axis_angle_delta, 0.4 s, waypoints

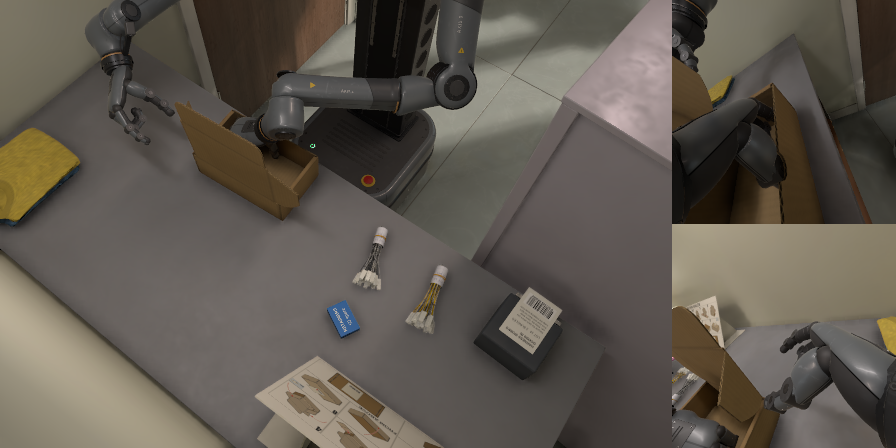R 658 -127 159, -11 83 -55, 99 14 0, 47, tips 17 3 124, 27 90 125, 6 44 75, -13 40 67. L 512 0 17, -3 -3 -100, -28 96 -2, 61, tips 18 8 122, 28 -95 126, 6 -44 75, -13 -40 67. Base. Camera 1022 601 1146, -37 -26 -89, -59 81 1

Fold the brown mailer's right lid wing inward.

right position: -3.8 5.7 -0.9; rotation: 0.55 0.57 0.61 0.9; gripper: 4.6; thumb: 0.0 0.0 0.0; index: 0.0 0.0 0.0; middle: 0.0 0.0 0.0; ring: 0.0 0.0 0.0
left position: 0.0 0.3 -0.9; rotation: 0.88 0.45 0.18 0.6; gripper: 6.1; thumb: 0.0 -0.1 0.0; index: 0.0 -0.2 -0.1; middle: 0.0 0.0 0.0; ring: 0.0 0.0 0.0
base: 0.0 0.0 0.0
